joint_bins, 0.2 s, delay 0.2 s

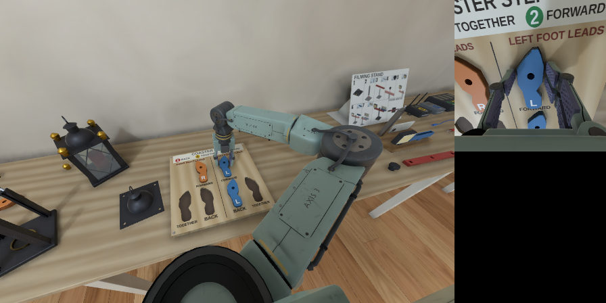R joints 69 104 -96 106 -78 80 42, 693 -132 39, 0 1 -100, -12 -99 -1, 52. Torso joints 599. Base. Camera 235 -22 571, 68 -19 -71, -27 -96 0

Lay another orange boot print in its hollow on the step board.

128 133 134 139 133 130 138 121 128 128 128 128
